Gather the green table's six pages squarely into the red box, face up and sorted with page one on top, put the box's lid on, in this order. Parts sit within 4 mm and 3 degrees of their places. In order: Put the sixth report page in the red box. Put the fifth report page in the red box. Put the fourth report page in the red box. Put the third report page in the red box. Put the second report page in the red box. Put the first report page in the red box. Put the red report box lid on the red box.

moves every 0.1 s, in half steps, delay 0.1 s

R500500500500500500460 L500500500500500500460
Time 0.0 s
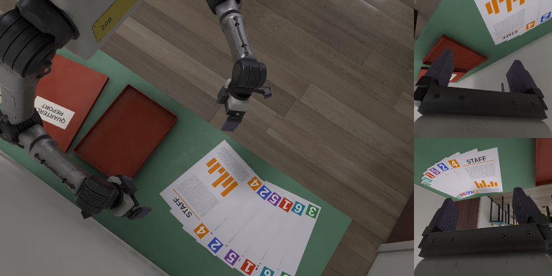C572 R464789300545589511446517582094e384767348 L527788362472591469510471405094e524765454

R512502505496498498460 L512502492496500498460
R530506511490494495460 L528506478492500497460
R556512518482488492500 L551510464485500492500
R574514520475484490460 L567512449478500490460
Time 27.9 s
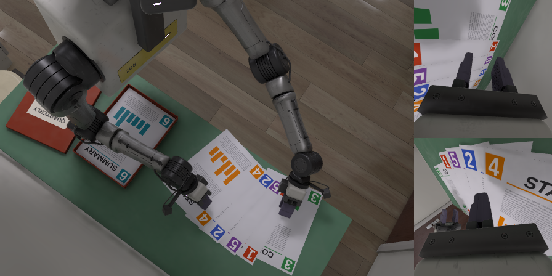C572 R516830301553574459441567546000e421805362 L577826295474567430477426437035e561778402

hold
hold
L500500500
hold
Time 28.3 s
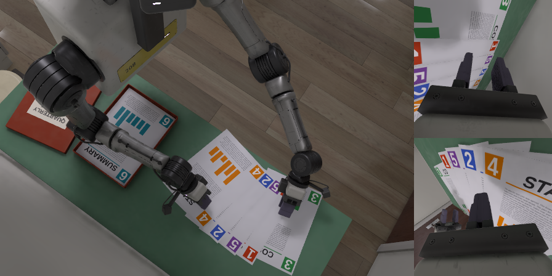C572 R516830301553574459441567546000e421805362 L578826296474567430477426437035e561778402

hold
hold
R494522500 L494522500
R490544501 L489544502
R489556499 L487556503
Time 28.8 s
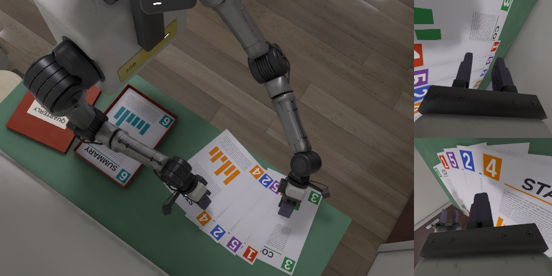C572 R515833301553574459441567546000e421805362 L577829296474567430477426437035e560778402

R494550500 L493550501
R500538500 L500540500
R503526503 L503528500
R514514519 L503516503
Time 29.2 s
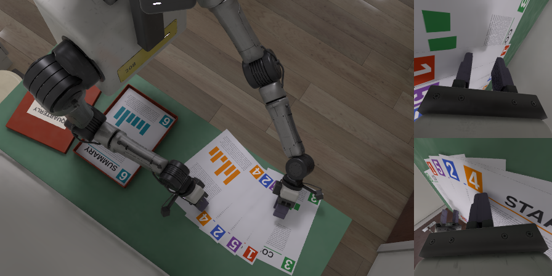C572 R514842301553574459441567546000e420804363 L576839296474567430477425437035e555780398

R527506537e521498524 L504506505
R540506555e530496535 L506508513
R544506562e536494541 L508506515
R543506561e536492538 L506506516
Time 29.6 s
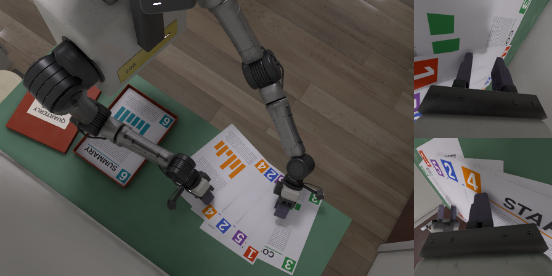C572 R520842308553574458442567545000e423804367 L577839296474566430477425438035e556780398

R537504555e524496521 L505504514
R520496535e508500501 L503490513502496499500
R505488517e496502493 L502476514502490499500
R489480515500504500500e488498508 L503474524500480500500
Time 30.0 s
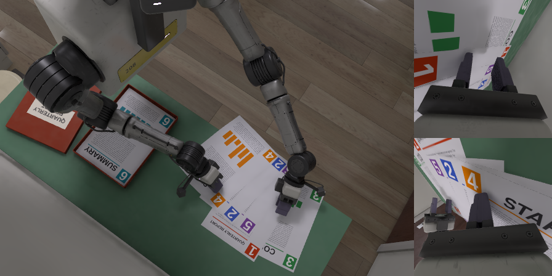C572 R526842317553574459442567546000e428803371 L578838299476567430478426437035e557781401

R479478521500508500500e483494526 L505488536500470500500
R468486536500510500500e472492532 L504498544500466500500
R465496542500512500500e466492527 L503500546498464501500
R465502536500512500500e468490528 L503498543498464501500
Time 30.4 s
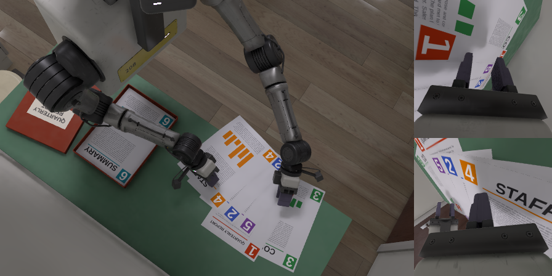C572 R522838323550574456444567549000e424802375 L579835306491567427491426433035e558785414

R474506528500508500500 L504500541500466500500
R485512519500504500500 L508502536500470500500
R492518509 L505510530500474500500
R497520500500502500500 L503520516500484500500
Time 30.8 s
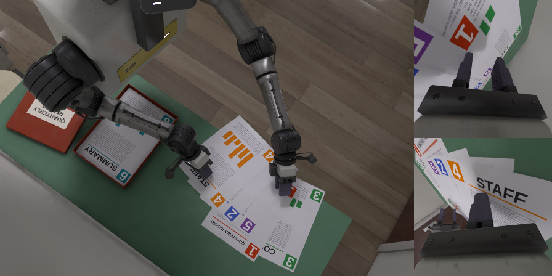C572 R517840328548574453447567552000e419800380 L580835314508567426507426433035e554790425

R496518495 L498528504
R488512484 L500522500
R477506467
R462506451
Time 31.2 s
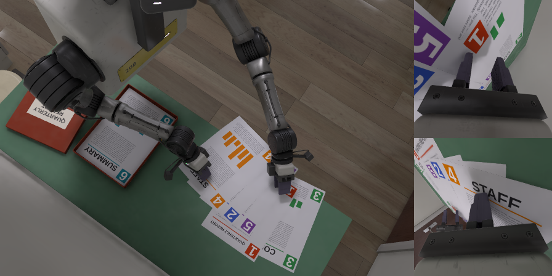C572 R515842325548574453448567552000e418801379 L580839315511567426510425434035e550793426

R455506446
R455506449
R465502457 L498504501
R481486466 L498492510498506501500e518492514
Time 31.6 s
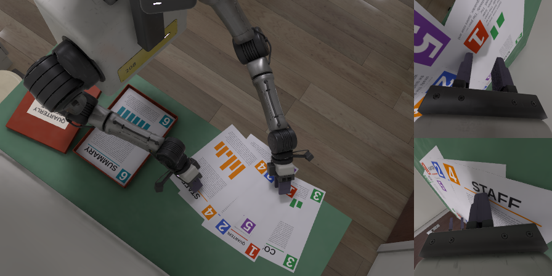C572 R508842316548574453448567552000e413802374 L580839315511567426510426434035e550793426

R502468469500498500500 L497478521498512501500
R530468452499494498500 L502476538496522501500
R552482425497490497500 L499488551493532501500
R558494409496488495500 L498500558491538502500
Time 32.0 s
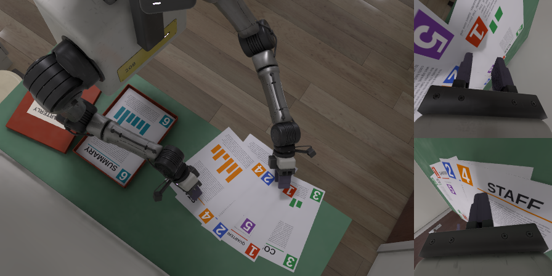C572 R510838307550574454446568550000e413803368 L580836321502565424503424435035e555790431

R557498413496488495500e542510405 L496500559491540502500
R543506431497490497500e532504421 L496500562491538502500
R530514450e524500445 L496500562491538502500
R516524476499496498500 L494500563493538504500
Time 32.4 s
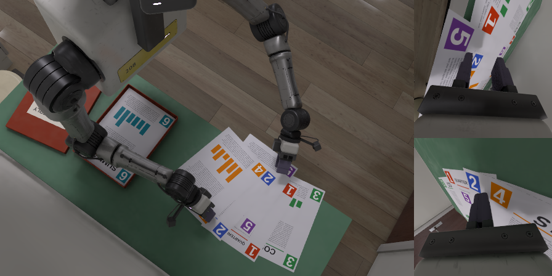C572 R520838291555571456444570544000e421805349 L579835333481561423487420441035e564784442

R506530492 L494500563491540502500
R500522500 L496500562491540502500
L495504561491538502500
L496518554493534501500
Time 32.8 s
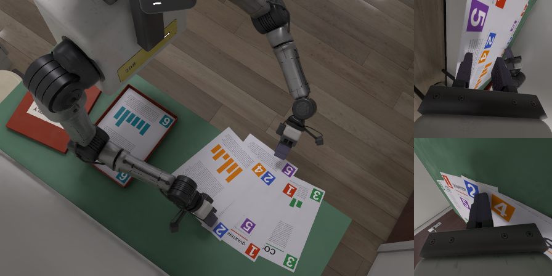C572 R522842289556570456444571543000e423805346 L579835346459556428474417451035e565782449

L494534542494528502500
L486540512496516501500
L478536484
L471522467
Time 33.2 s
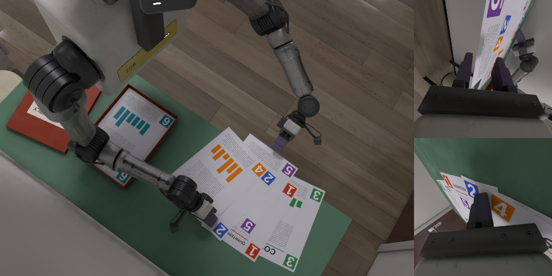C572 R522842289556570456444571543000e423805346 L577842352448552433467415459035e564783448

L474508464
L483500475
hold
hold
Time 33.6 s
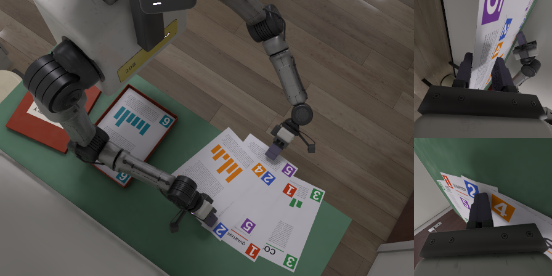C572 R522842289556570456444571543000e423805346 L572844346448553433467415459035e561786443

hold
hold
hold
L498500501
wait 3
L501500502500500500464
hold
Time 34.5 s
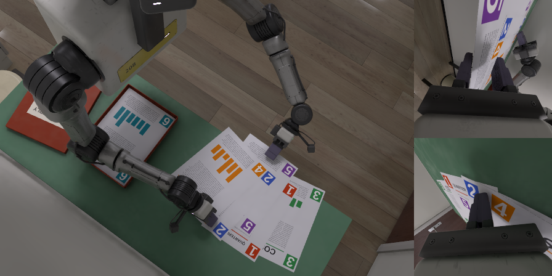C572 R522842289556570456444571543000e423805346 L572844346448553433467415459035e561786443

hold
hold
hold
hold
